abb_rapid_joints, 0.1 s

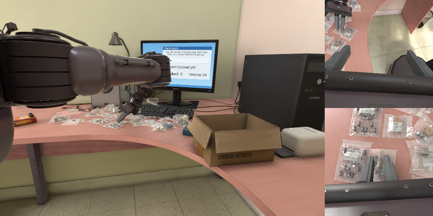R joints 87 43 -97 53 -58 37 -141, 664 -263 18, 22 61 -77, 94 -34 0, 18. L joints 108 41 -88 84 -64 56 -123, 514 38 277, -20 -79 -58, -98 21 6, 110. Torso joints 540. Camera -236 -384 321, 96 -10 -26, -10 -99 1
T_ROB_R: MoveAbsJ [87.3,43.3,-96.7,53.0,-58.1,37.1,-141.4], vmax, fine, tool0;
T_ROB_R: g_MoveTo 18.3;
T_ROB_L: MoveAbsJ [108.0,41.0,-87.5,83.9,-64.1,55.6,-123.0], vmax, fine, tool0;
T_ROB_L: g_MoveTo 110.0;
Set_torso [539.8];

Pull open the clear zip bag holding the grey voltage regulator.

T_ROB_R: MoveAbsJ [87.3,43.2,-96.7,52.9,-58.1,37.1,-141.4], vmax, fine, tool0;
